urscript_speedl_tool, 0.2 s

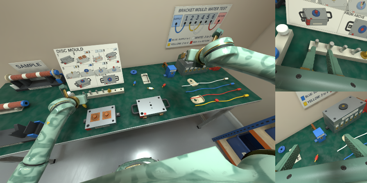R 287 269 446, 15 56 81, 98 1 -19, 110. L -355 480 354, -15 61 78, 98 0 19, 27. Base. Head -12 51. Camera 560, 0 78 63, 100 0 0

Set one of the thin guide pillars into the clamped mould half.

speedl(in_tool([0.000, 0.000, 0.000, 0.00, 0.00, 0.00]), a=5) # right
rq_move(0) # right
speedl(in_tool([0.061, -0.048, 0.071, 0.05, 0.11, -0.03]), a=5) # left
rq_move(193) # left
set_base([0.000, 0.000, 0.00])
set_head([0.00, 0.00])
